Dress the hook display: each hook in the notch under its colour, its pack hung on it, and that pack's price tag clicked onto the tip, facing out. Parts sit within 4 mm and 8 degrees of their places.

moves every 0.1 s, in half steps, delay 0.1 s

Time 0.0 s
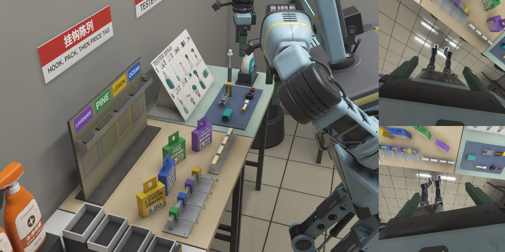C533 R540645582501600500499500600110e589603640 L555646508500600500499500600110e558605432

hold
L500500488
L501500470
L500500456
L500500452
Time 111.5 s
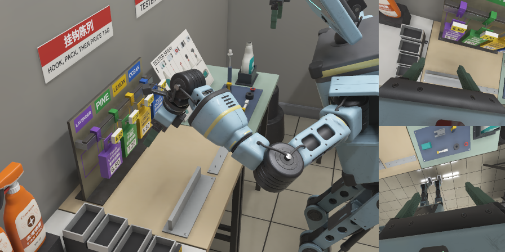C533 R581645645501600500533500594110e646603682 L470674496451586517533501594080e550662444

L500502500
hold
hold
hold
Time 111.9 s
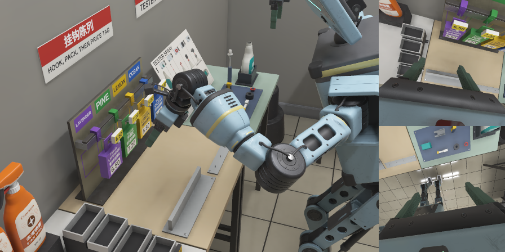C533 R580645645501600500533500594110e646603682 L470674495451586517533501594080e551662444

hold
hold
hold
hold
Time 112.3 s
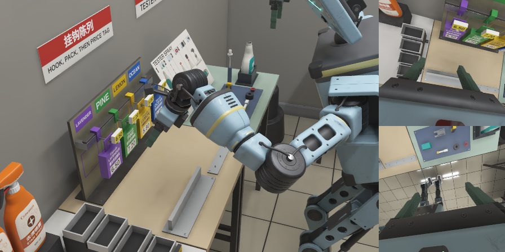C533 R580645645501600500533500594110e646603682 L470674495451586517533501594080e551662444

hold
hold
hold
hold
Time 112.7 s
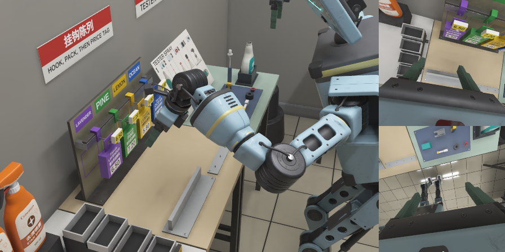C533 R580645645501600500533500594110e646603682 L470674495451586517533501594080e551662444

done
